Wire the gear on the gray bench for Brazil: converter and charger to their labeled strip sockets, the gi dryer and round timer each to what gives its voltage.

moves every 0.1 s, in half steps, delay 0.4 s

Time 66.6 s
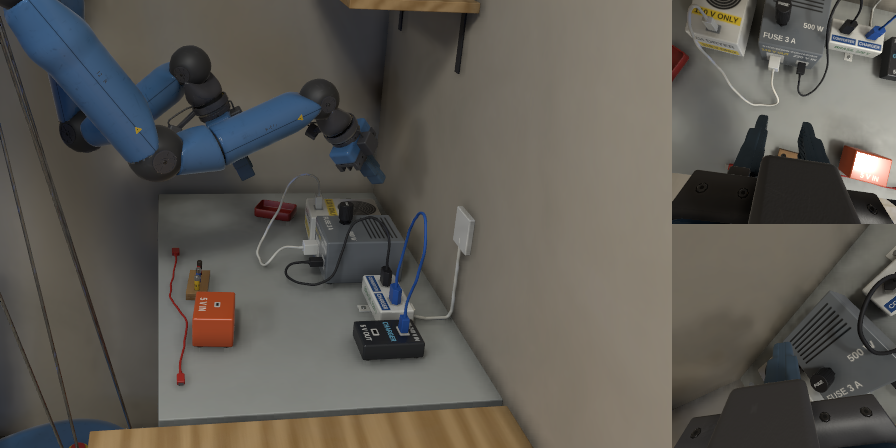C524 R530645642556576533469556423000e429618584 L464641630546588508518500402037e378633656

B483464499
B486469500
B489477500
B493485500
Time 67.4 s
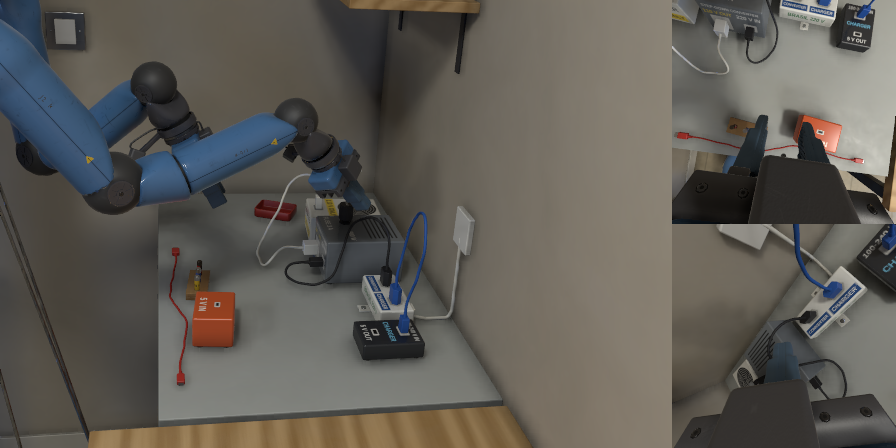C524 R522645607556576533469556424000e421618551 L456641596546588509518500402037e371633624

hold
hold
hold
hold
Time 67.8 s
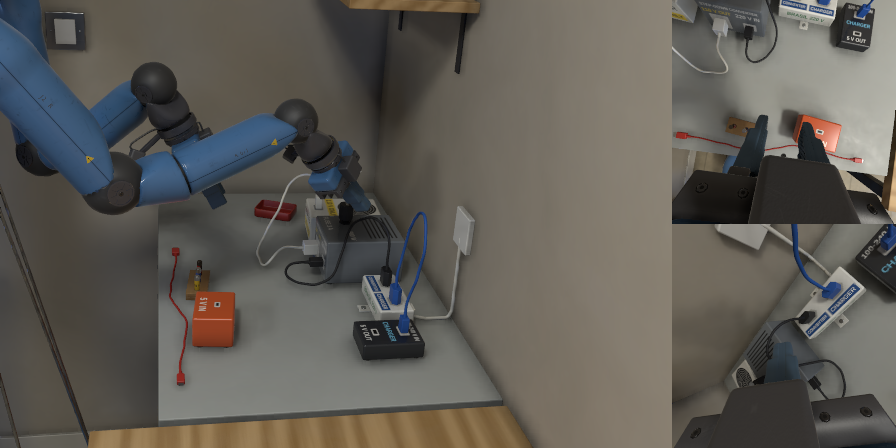C524 R522645610556576533469556423000e421618552 L457641598546588508518500402037e371633625

hold
hold
R494504493495494502500 L498506506503504503500
R485510482489488502510 L494512511509508505500
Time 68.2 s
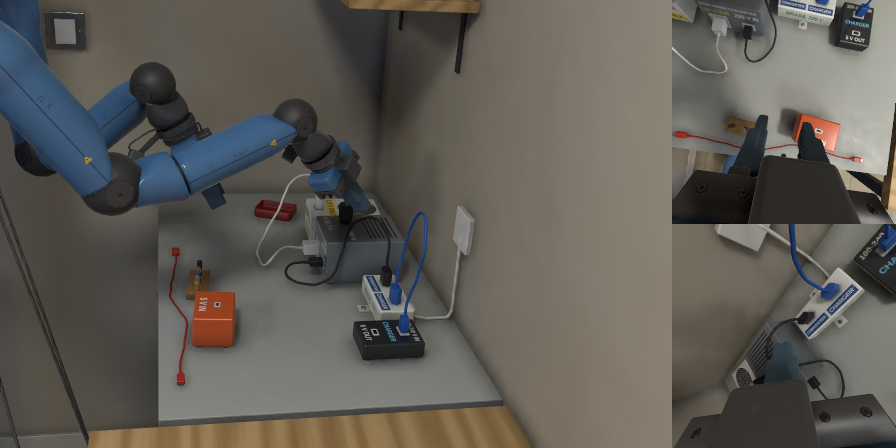C524 R522645608556576533469556423000e421618551 L456641597546588508518500402037e371633624

R474518471480480503506 L490522520514514509500
R465524463472472507508 L485530529517518513500
R458528457467466509500 L483536534520522516500
R455530454466464511503 L483538539521524518500
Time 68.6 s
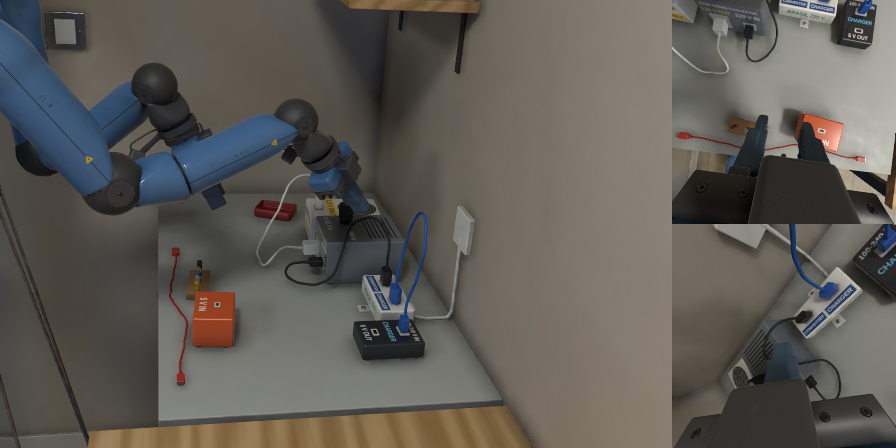C524 R521646607554578532472552420000e421619551 L456643599544589510515503401037e370633625

R454528451466462511500 L483538539521524518500
R453528448466462511504 L482538538521524518500
R453528448467462513500 L480536535520524520500
R454526451467462513505 L482534538520522520500
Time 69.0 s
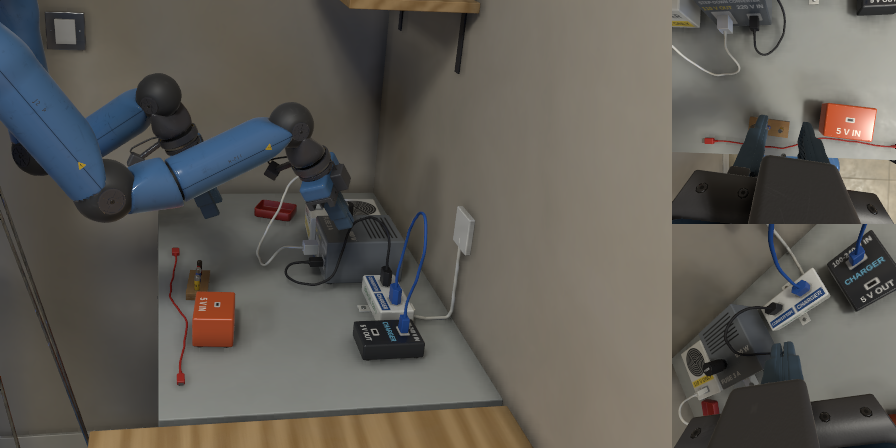C524 R512652597542588524491530405011e419621548 L453650606536592516497518402037e368633627

R455526449467462513500 L482532538520522520500
R454526447469462514504 L482532538520524520500
R454524447469462514500 L481532540520524520500
R454522447467460513504 L481532540519524522500
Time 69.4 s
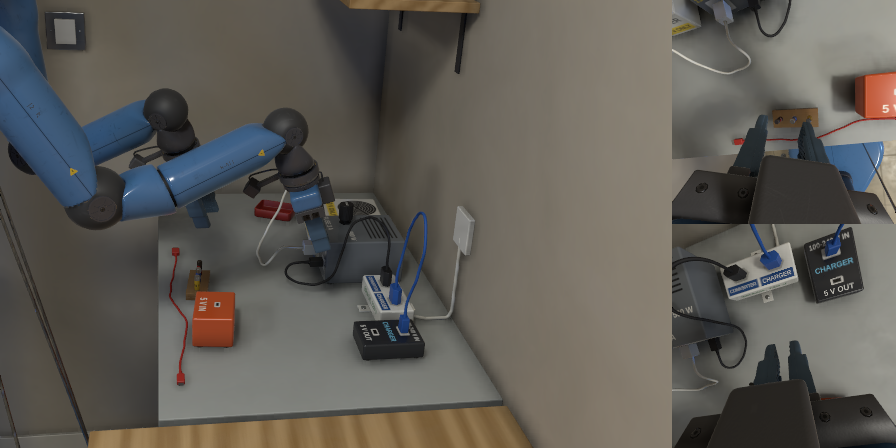C524 R501658586528595511519506402020e416623546 L449659614525594525476531408037e366634628

R454520445467460513500 L482530538519524522500
R454522445469462514504 L483528539520524520500
R454522447469462514500 L482528538520524520500
R452522446469460514503 L482526538519522522500
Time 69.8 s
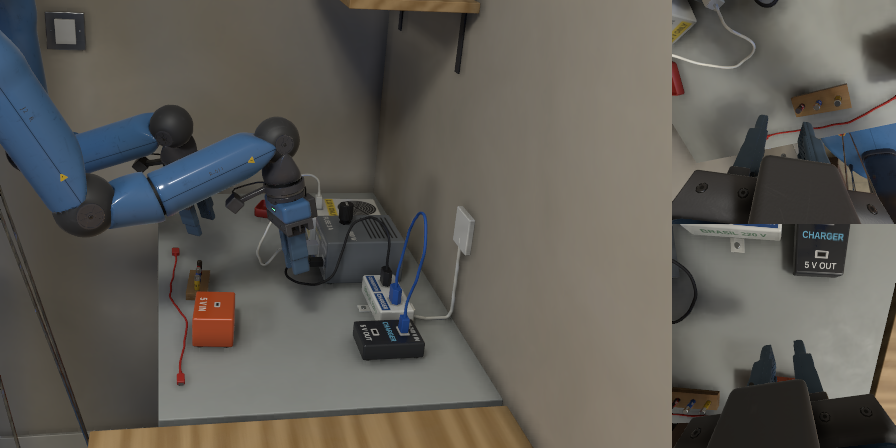C524 R491664574518598494548486413028e411625543 L444666623515592535454538420037e364634629

R451520448470460517500 L482524538519522524500
R450520450470462517500 L480524537519524524500
R450520451470462517500 L478522537519524524500
R447522453470460517500 L478520537518522526500
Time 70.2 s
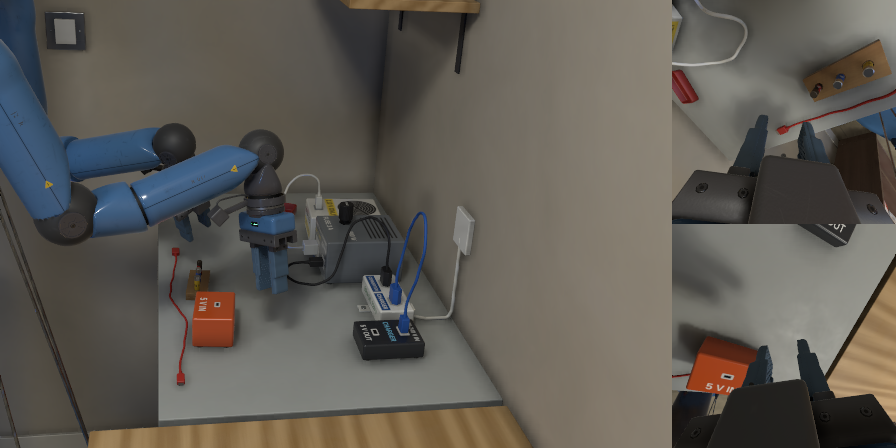C524 R481669562512596475573475437035e404629541 L441672631507588547434539436037e362634630

R446522455471462519500 L479518535519520529500
R446522456471462521500 L477516534519520529500
R447522459471462521500 L476512531519518530500
R447522459471464521500 L476508531520516533500
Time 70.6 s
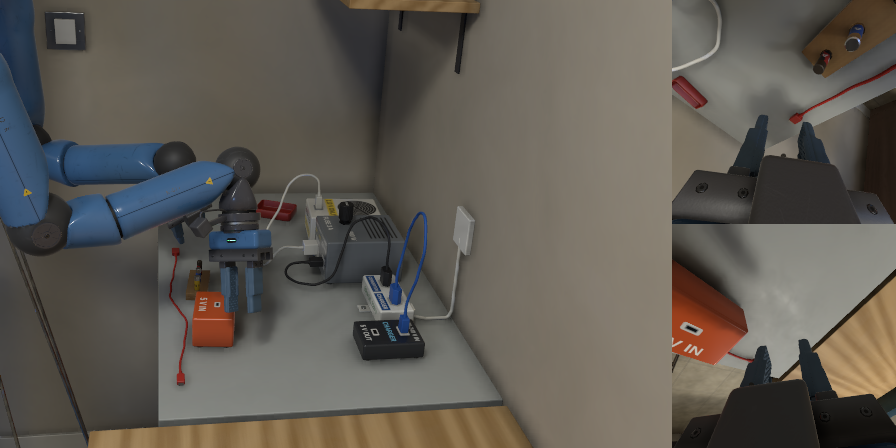C524 R470673551510590457591474468035e395632537 L436678640500582558417532455037e360634631

R448518462473466520500 L476506530518516532500
R453516465476470519500 L478504524515514529500
R465512474481478516500 L483502517511508521500
R477508483488486510500 L489500511508506514500
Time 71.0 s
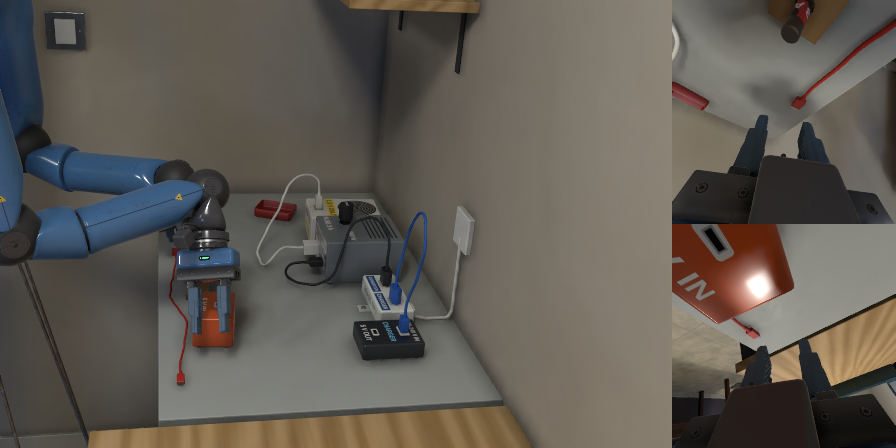C524 R458678541511580441599486501035e384634532 L430681647490571570406516471037e360634631

R490504492494492504500 L496500505504504508500
L499500502
hold
hold
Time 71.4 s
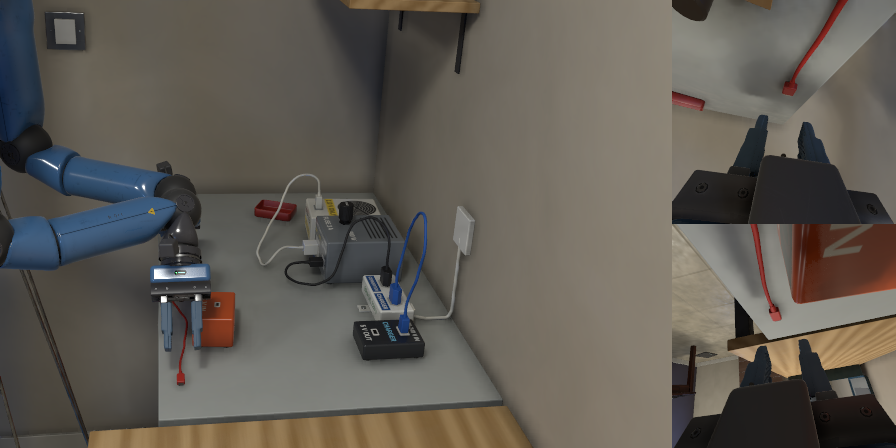C524 R450681535514572432598499520035e377634527 L427681651485562577402501479037e360634631

R496512499500502500505 L500510500
R496526500500504500506 L500524500
R495538502502504501500 L500536500502500501500
R495544502 L500542500
R497538501500502500500 L501538498
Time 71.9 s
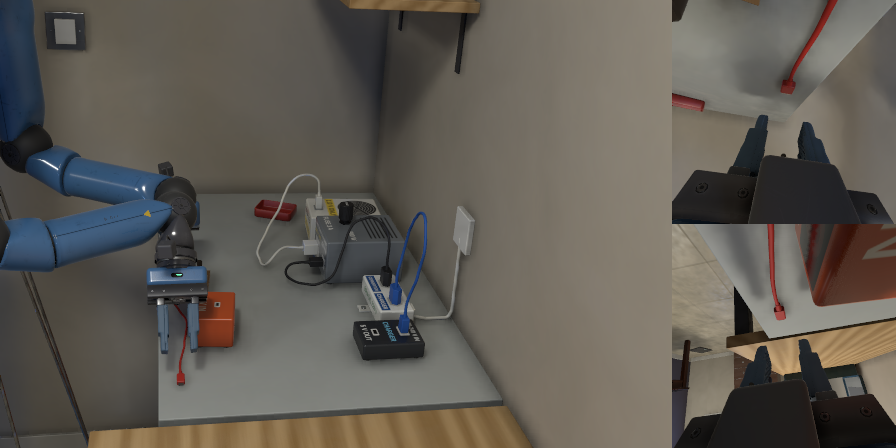C524 R450682535515572432598500521035e377634527 L427682651484562577402500480037e361634631

R499526502 L498528499
R500514500 L500516500
R500506500 L500506500
hold
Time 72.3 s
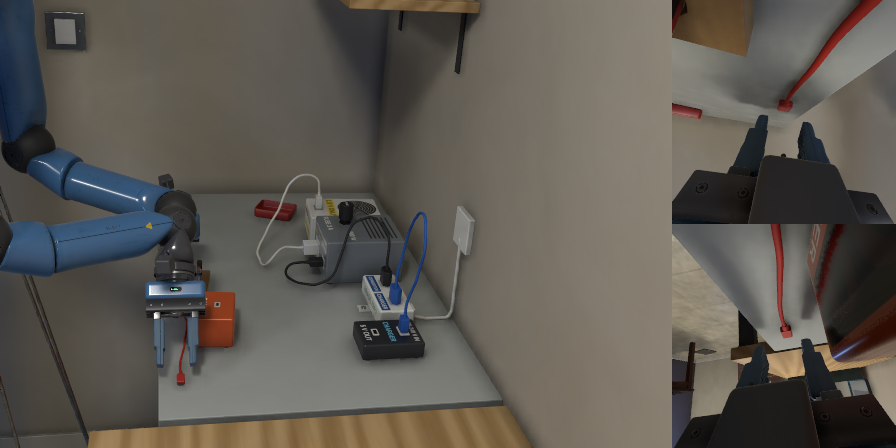C524 R448690535513572432598500519041e378634528 L427690652484561578402500480037e363634630

hold
R500504500501500503460 L500504500498502499463
hold
hold
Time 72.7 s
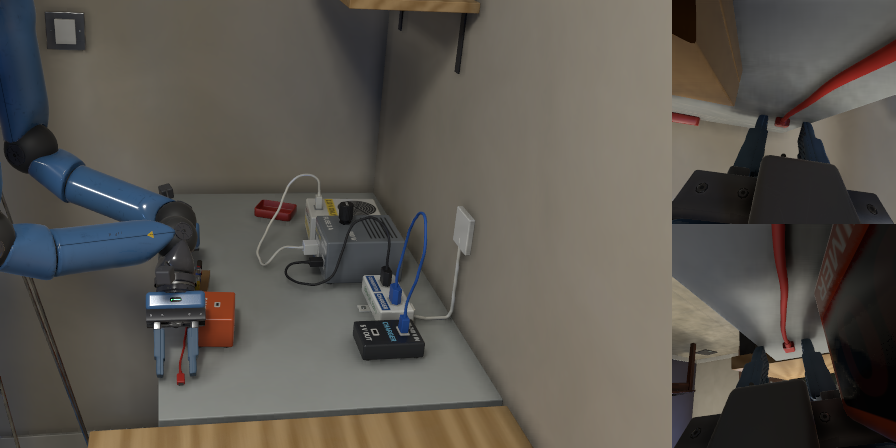C524 R448693535513572432598500518041e379634528 L426692651484561578402500480037e363634630

hold
hold
hold
hold
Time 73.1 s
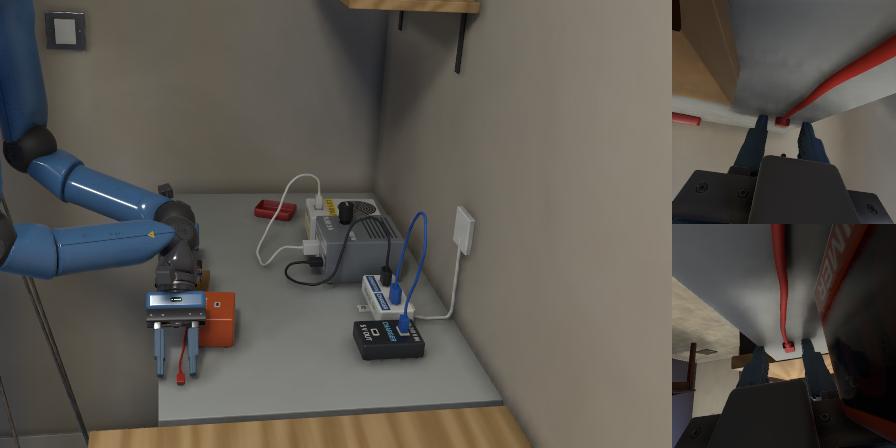C524 R448693535512572432598500518041e379634528 L426692651485561578402500481037e363634630

R496502499500500500500
hold
hold
hold
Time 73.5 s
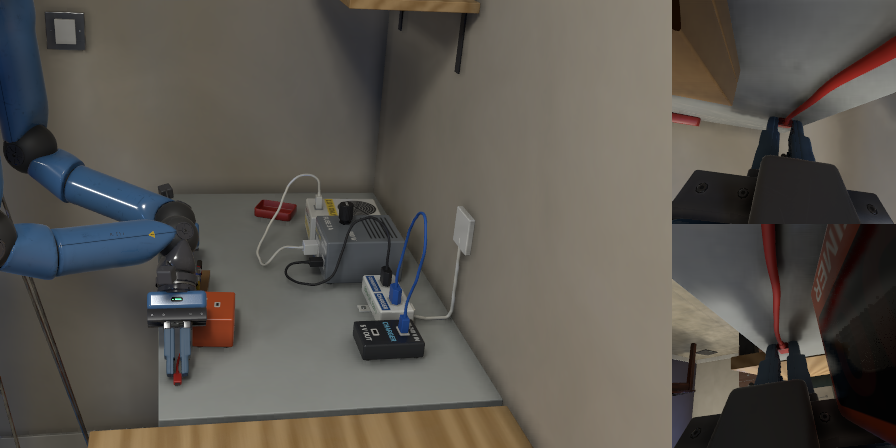C524 R449693535512572432598500518012e379634528 L426692651484561578402500481014e363634630

R499492497 L501492503
R499478497 L502478501
R500462496501502498500 L503460497498498495500
R499452491503504497500 L506450489493496489500
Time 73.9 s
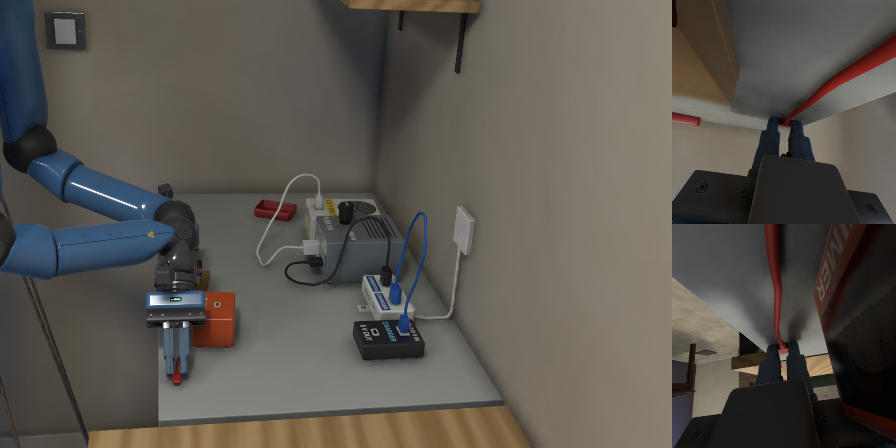C524 R448693535513572432598500518012e379634528 L426692651485561578402500481014e363634630

R498454482505510491500 L517450478486494480500
R498462476509514488500 L527454467481490471500
R500470472512516485500 L535460458475488465500
R497472473513520483500 L540462449472486462500
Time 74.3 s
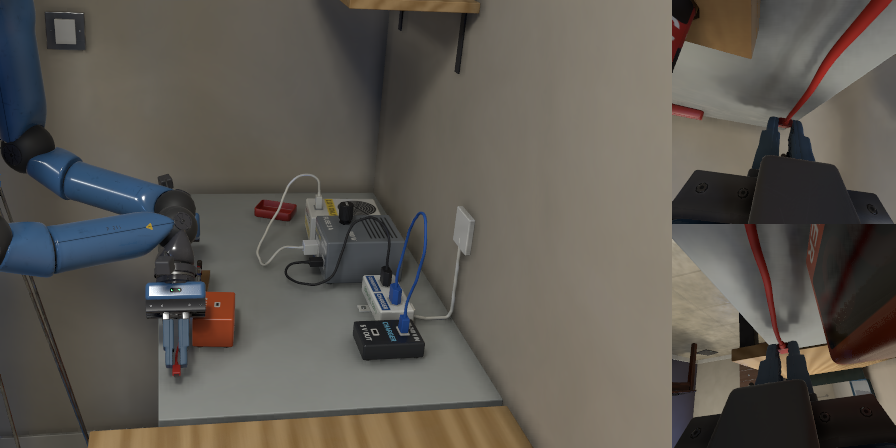C524 R448685534512573433599499517012e377634527 L428685650487564575402504479014e360634631

R497472480514520480500 L544462439469482463500
R499470487517520478500 L547464430466480464500
R501470498518520479500 L551468419468480467500
R502470507521518478500 L554474413472478472500
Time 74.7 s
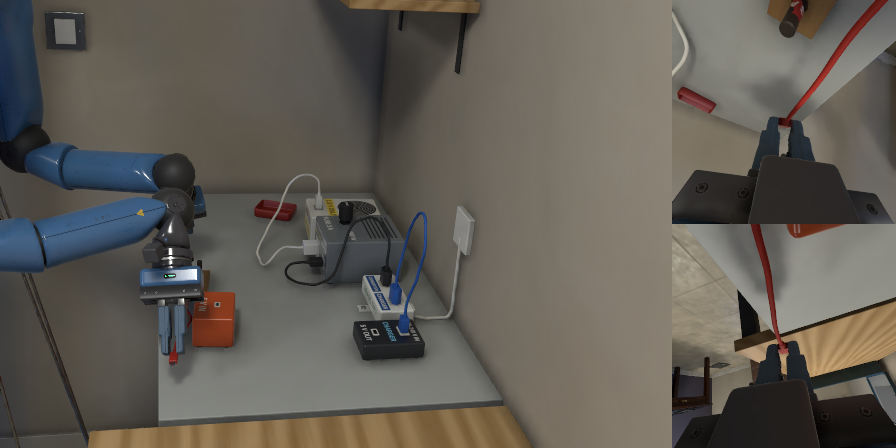C524 R448678528512577438599487503012e372634524 L435675641499579562408524468014e360634631

R503470516521518478500 L558480408473476479500
R504470525523516479500 L558484406474476484500
R505472532525514479500 L558488406478474485500
R506472534525514479500 L560490407481472487500
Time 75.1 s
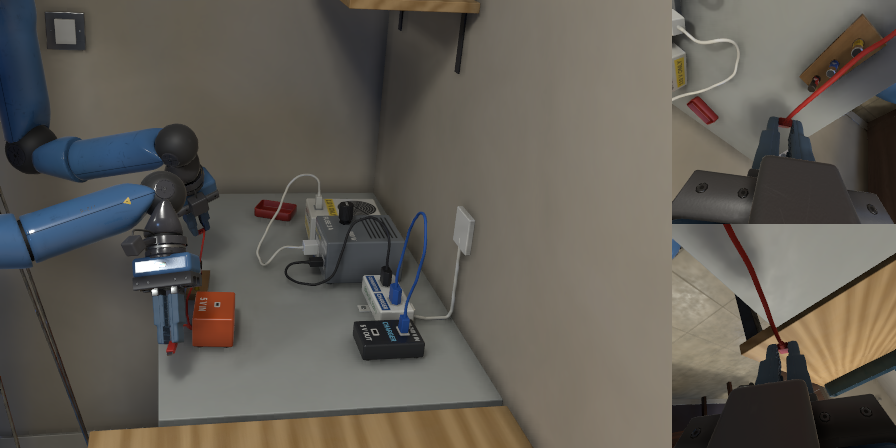C524 R448671528517583448595471486012e368634522 L446668624512590543423536447014e367633628

R506472534525516479500 L565488411482472485500
R507472533527516480500 L571486418481472482500
R509470529527518480500 L578484427482472479500
R509470522527520480500 L586482434482470474500
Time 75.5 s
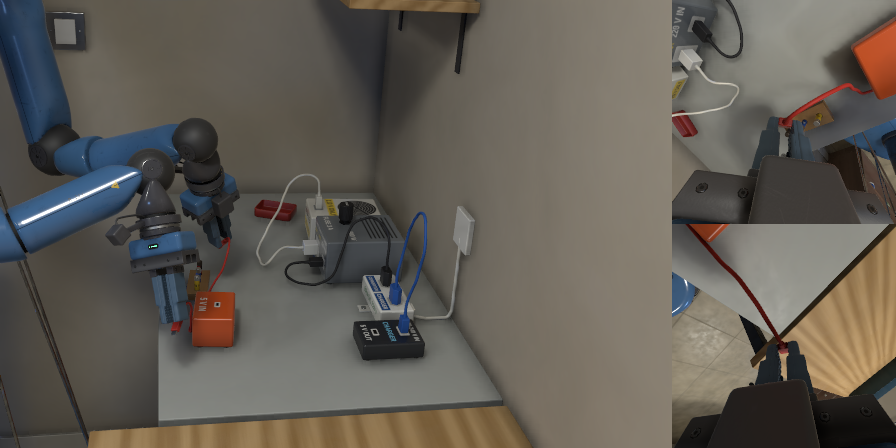C524 R449665534526588461586461468012e366633521 L460665603515594531440534427014e381630620

R511470517525520479500 L596480444480470469500
R512470513523520479500 L600476454480470467500
R513468511523520479500 L604472462480472467500
R513468511524520481500 L606472467480472467500
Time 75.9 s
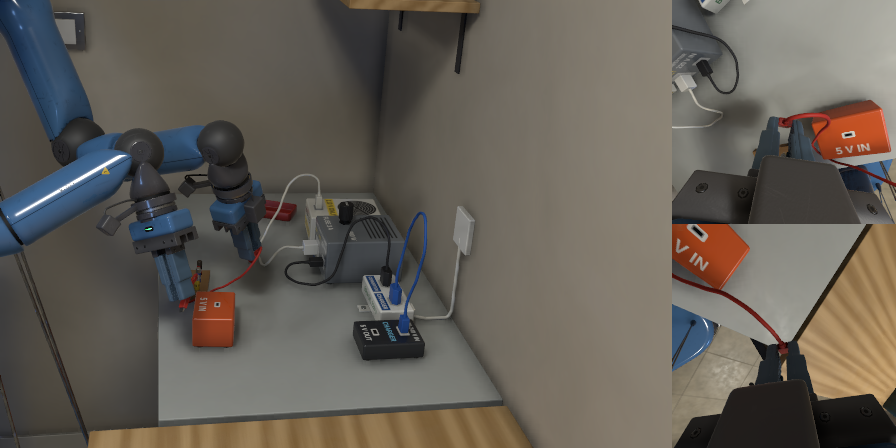C524 R451658540535590475574457448012e364633520 L477662586525594523463531412014e394623611

R512466513524520481500 L607472469480472467500
R513466516524520481500 L605470471480474469500
R513466522523518483500 L598470470478474473500
R512468524523516485500 L588470471479476477500
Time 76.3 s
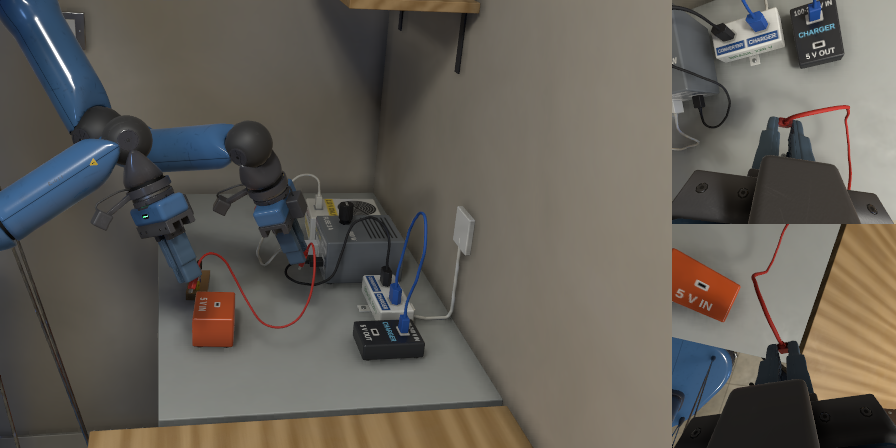C524 R454651543546588485557458430012e362633519 L500656577542589516491522403014e406614605

R510474519519512488500 L567476476485482484500
R508482514514506492500 L542484486491488490500
R502492507506504496500 L519492494494496493500
L504496500499500497500
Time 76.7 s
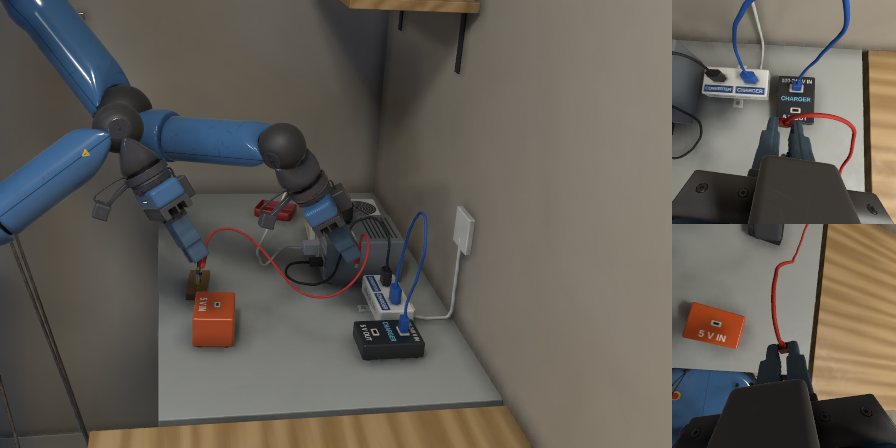C524 R456644548555583493541466416012e362633519 L522650570557581513514506401014e418601599

R499498502 L499500502500500500500
hold
R500500500
hold
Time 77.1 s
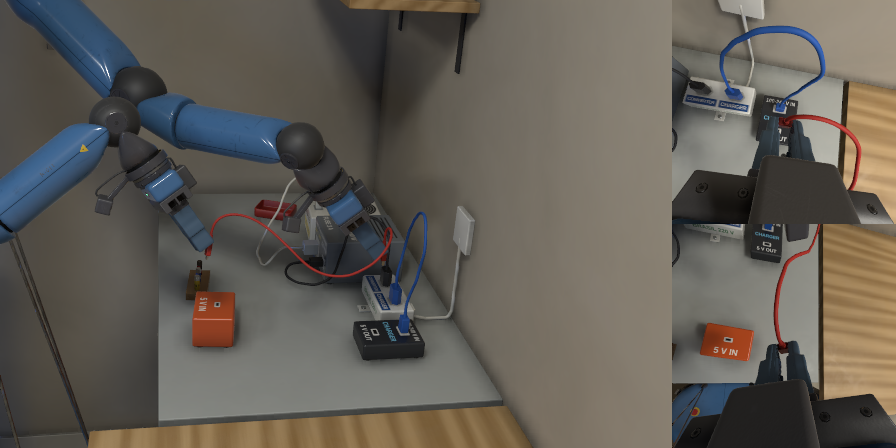C524 R457642549558581496537470412012e362633518 L528648568560579512520500402014e422596598

R500508500e500508500 L499508502e500508500
R498520499e500522500 L499520502e500522500
R498534499e500536500 L500534500e500536500
R500546500e498542499 L500544500e500542500
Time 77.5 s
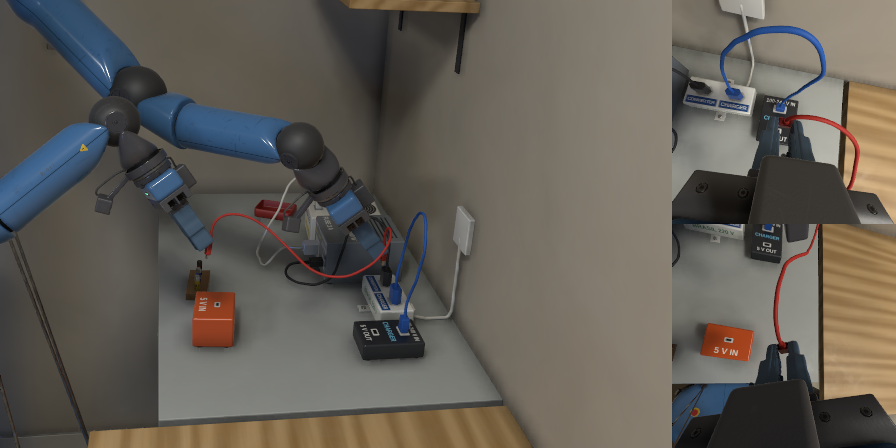C524 R458641549558581496537469412012e362633518 L528648568560579512520500402014e422596598

R502554501e494540498 L500554500e501540498
R500548500e496538499 L500550500e501538498
R498538499e500540500 L500538500e500538500
R499534502e502540501 L500534500e500540500
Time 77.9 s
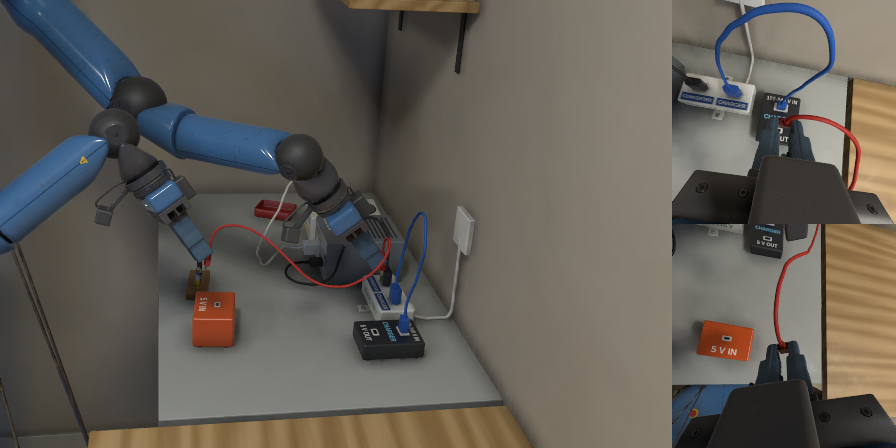C524 R457649549558581496537469412012e361639518 L528655568560579512520500402014e422602598

R499538502e502540501 L498538499e500540500
R500538500e500540500 L500538500e500540500
R500540500e500540500 L500538500e500540500
R500540500e500540500 L500538500e500540500
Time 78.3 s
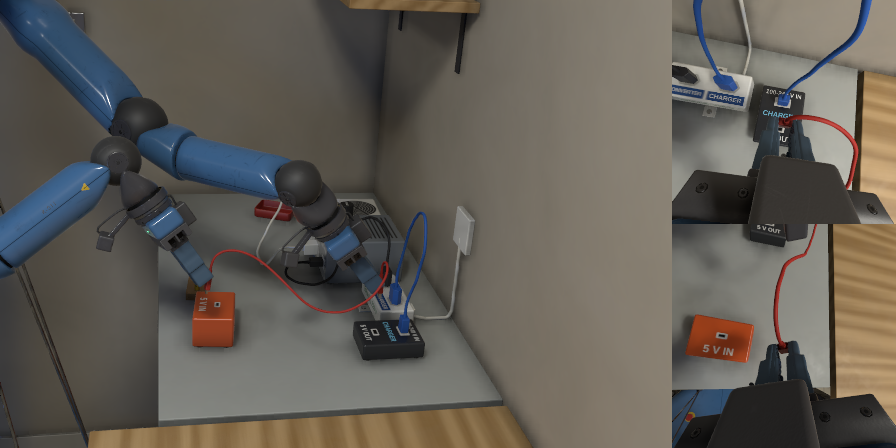C524 R457659549558581496537469412012e361648518 L528666568560579512520500402014e422611597

R500536500e502540501 L500536500e500540500
R500526500e507542505 L500526500e498542499
Re507526505 L500512500e498526499
hold
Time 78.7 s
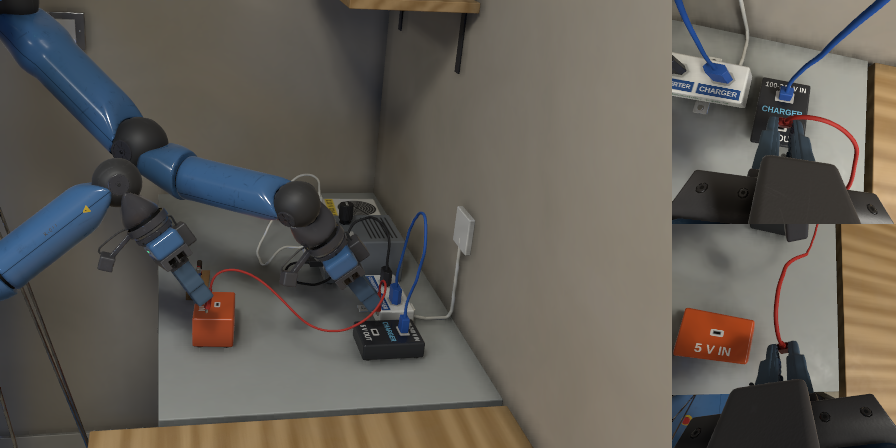C524 R458668549558581496537469412012e361657518 L528674568560579512520500402014e422620597

R498500499
L497500501
hold
hold
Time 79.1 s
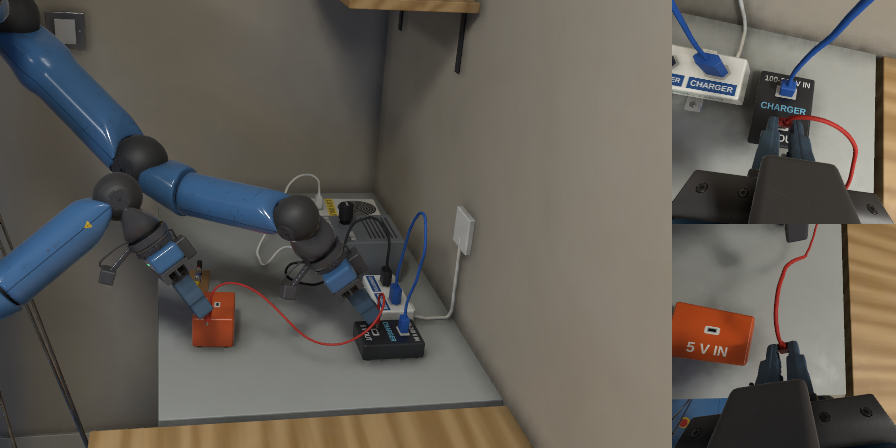C524 R458671549558581496537469412012e362663519 L528678568560579512520500402014e422626598

hold
L500508500
L499514502
L499514502
L500514500
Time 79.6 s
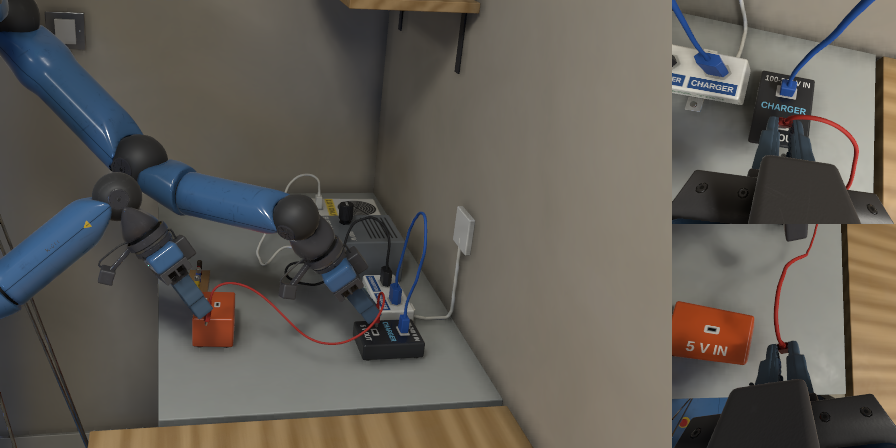C524 R457671549558581496537469412012e362663518 L528678568560579512520500402014e422626598

L500514500
L500516500
L500522500499500502500
L500526500498500506500
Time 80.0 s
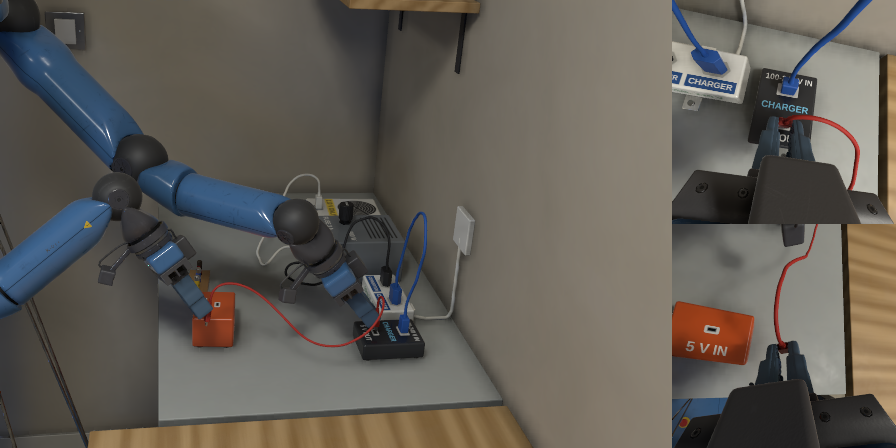C524 R457671549558581496537469412012e362663518 L528681568560579512520500402014e422625598

L499534502
L499538502
L499534502
hold
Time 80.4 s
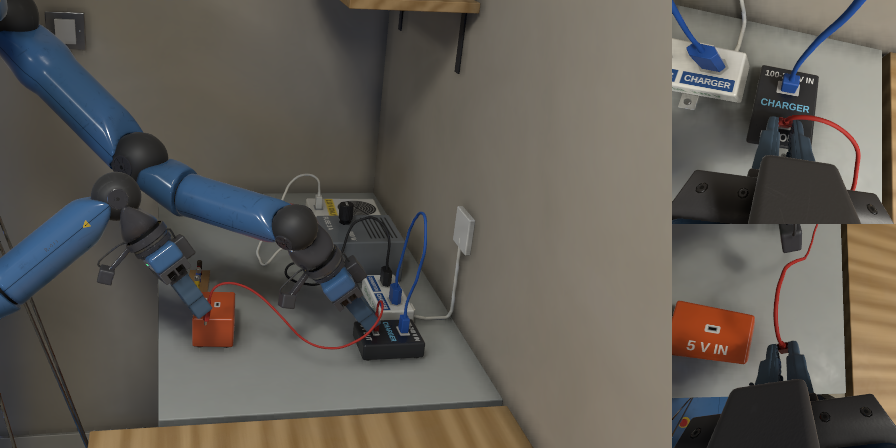C524 R457671549559581496537469412012e362663518 L528682568560579512520500402014e423624597

hold
L499530502
L499522502
L500512500
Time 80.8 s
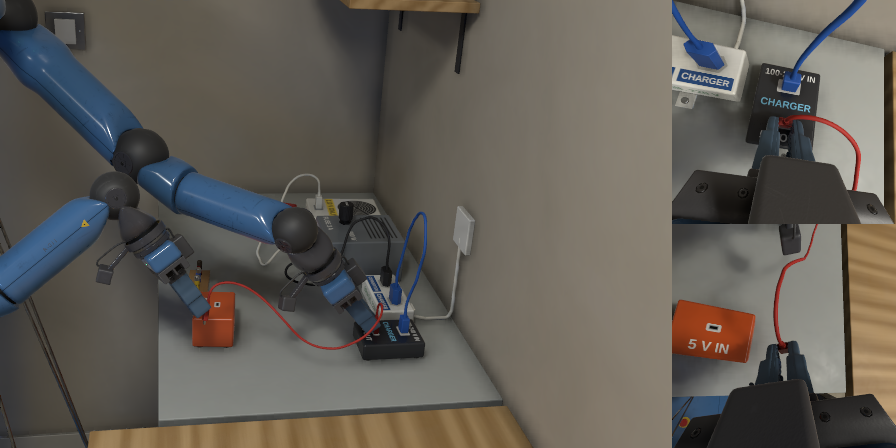C524 R456671550559581496537469412012e362663518 L528683568561578512520500402014e423623597

L500506500501502503500
L498500499
L498498499500500500500
hold
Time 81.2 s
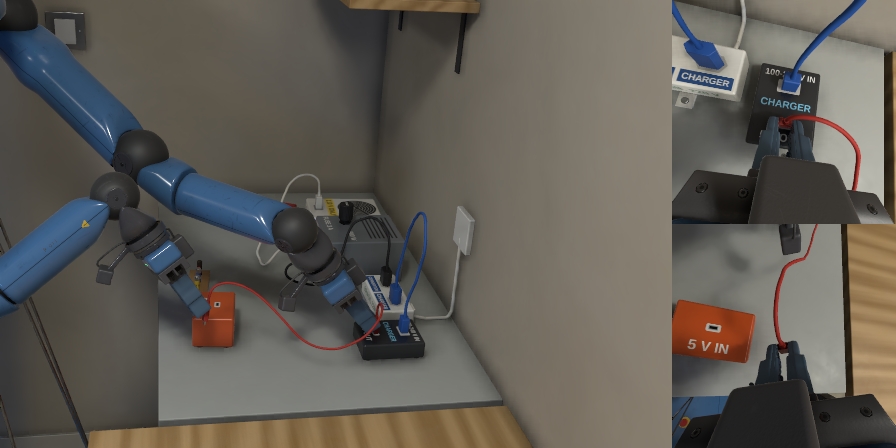C524 R457671549558581496537469412012e362663518 L528683568560579512520500402014e423624597

hold
L500498500500500500513
hold
hold
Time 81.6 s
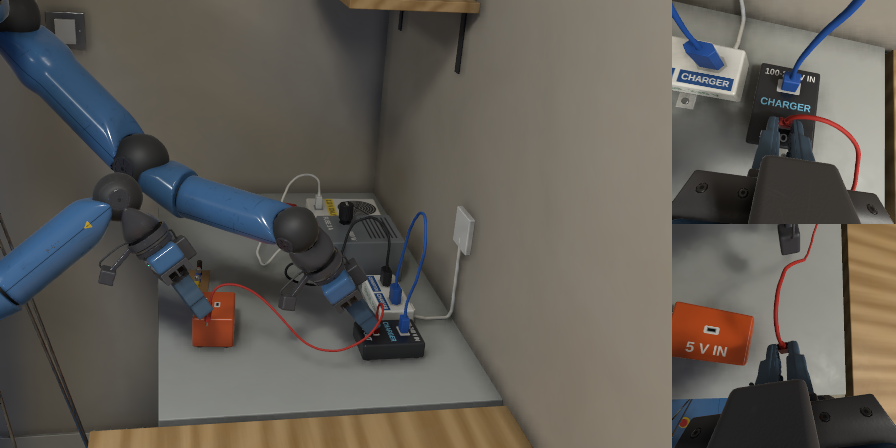C524 R458672549558581496537469412012e362663518 L528683568560579512520500402014e422625597

hold
hold
hold
L498498499
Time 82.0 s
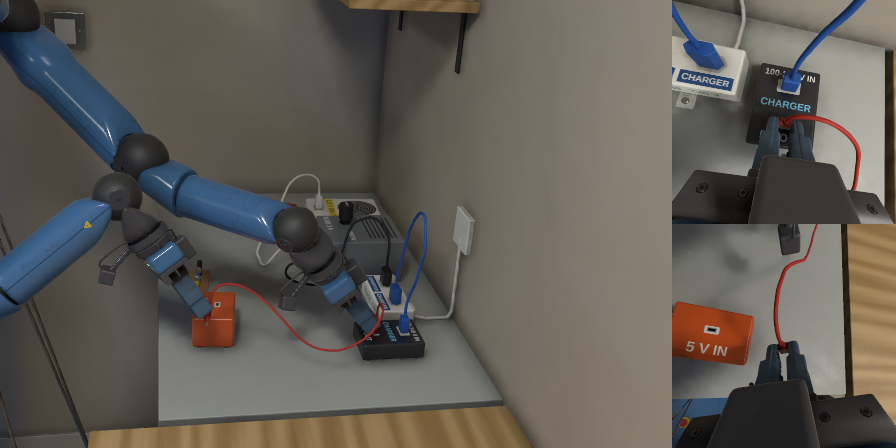C524 R457671549558581496537469412012e362663518 L528683568560579512520500402021e422625597

L492490499
L484480496
R499498502 L472466494
R500496504503502499500 L462450494497502501520
R504490518508506495500 L448442496494504504500
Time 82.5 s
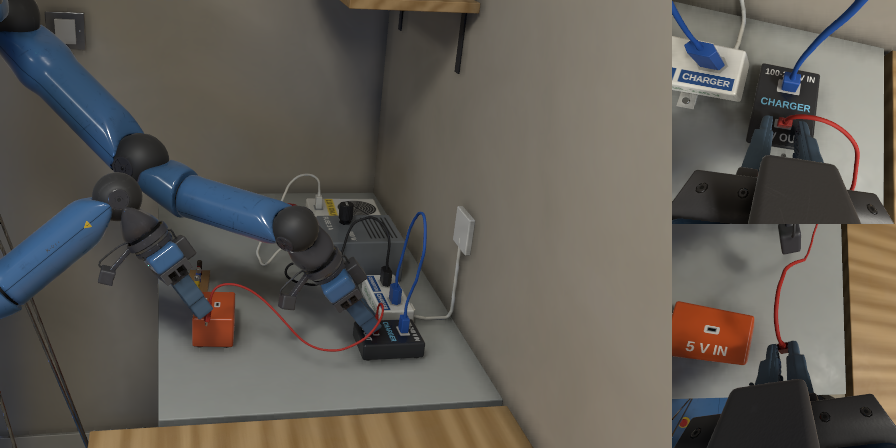C524 R457672549558581496537469412012e362663518 L527682568560579512520500402027e421626598

R508482535515512488500 L441436499488506508532
R508476552523520483500 L430432504481512512500
R505478566532522482500 L424430510475516516500
R501494571533522485500 L423434512475516516500
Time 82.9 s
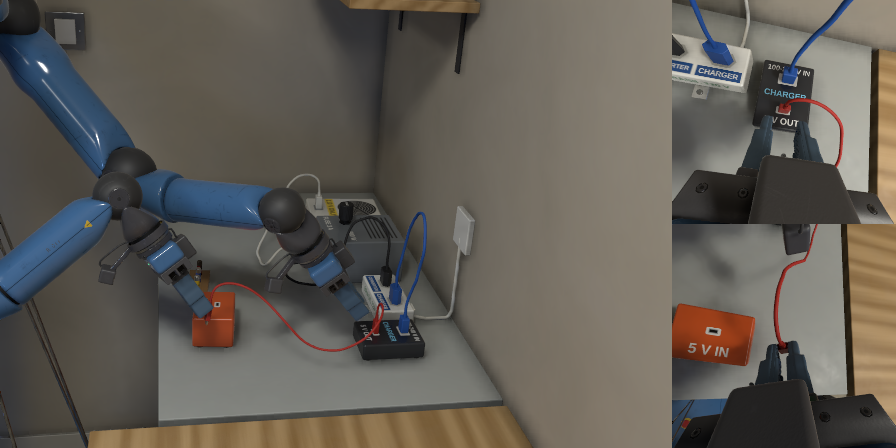C524 R458671551560580497534471410012e362663518 L519672566559580509518498402027e415635600

R497514565530520488500 L428440510478516513500
R495524549522514493500 L447456506485512512500
R495524530514508497500 L467472503491508507500
R498514512 L487488501
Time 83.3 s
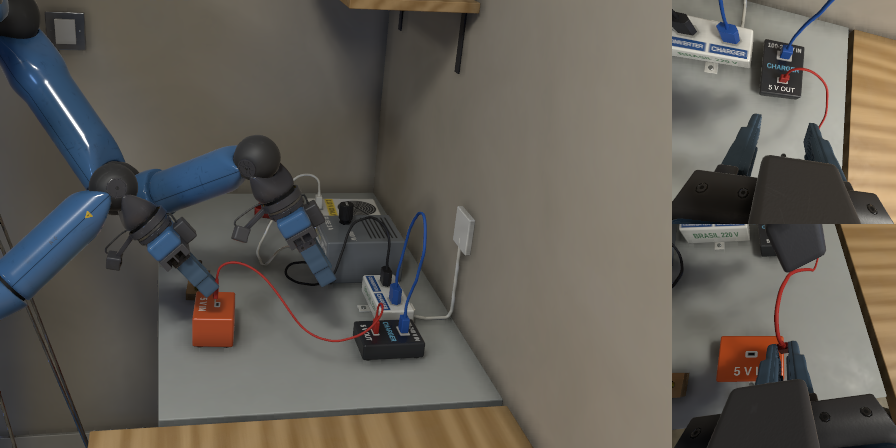C524 R459667565569572503516489402012e366663517 L502657568551585489509482402059e409643606

R499504502502500501500 L497498501
R500500500 L500500500499500502500
hold
hold
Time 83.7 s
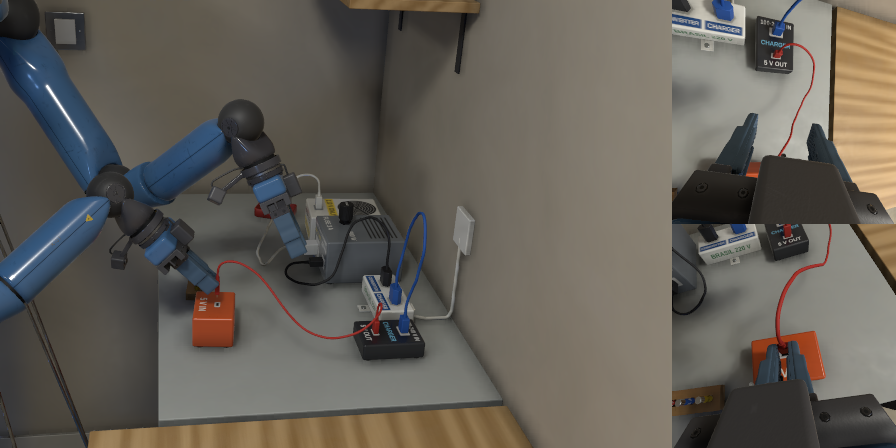C524 R458671572572569506509500400012e366663515 L494650569546586479503475403059e407645609

R499508502
R501516503502500501500
R500516500
R500514500
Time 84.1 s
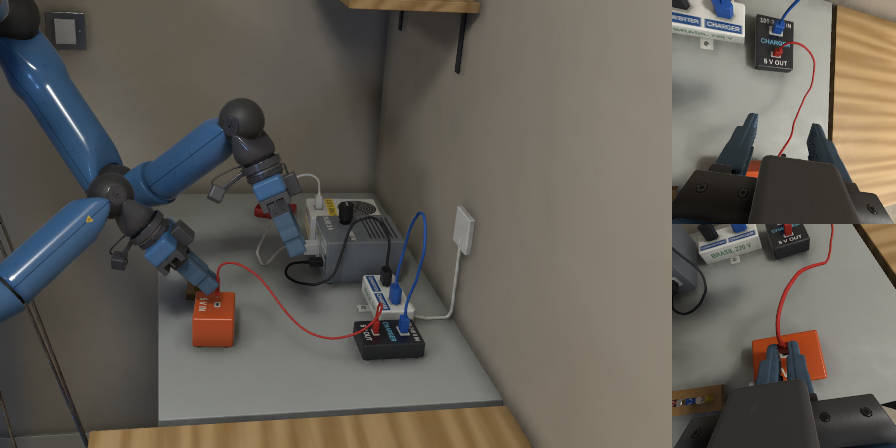C524 R458672572572570506509500400012e366663515 L494650569545587479503474403059e408644609

R500514500499500502500
R500514500
R500520500499500504500
R500526500
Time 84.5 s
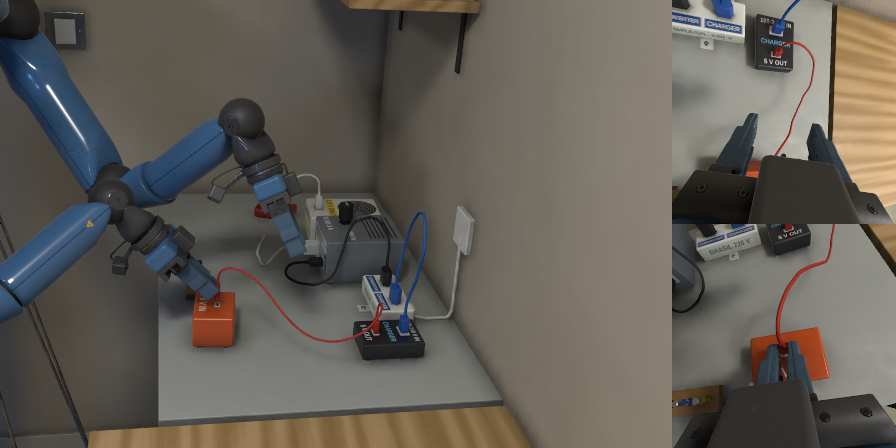C524 R458675572571570507509501400012e365663514 L494650569545587479503475403059e408644609

R500530500
R500536500499498508500
hold
hold
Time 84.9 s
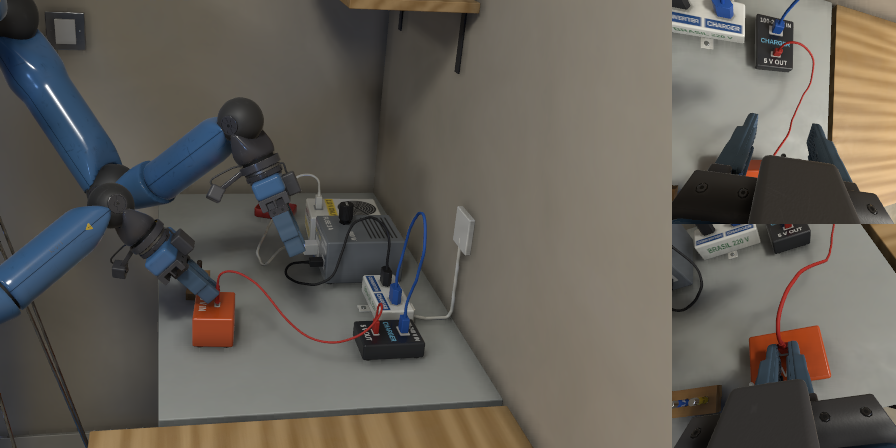C524 R458676572572569506508500400012e365662514 L493650569545587479503475403059e408644609

hold
hold
R500520500
R500512500499500508500
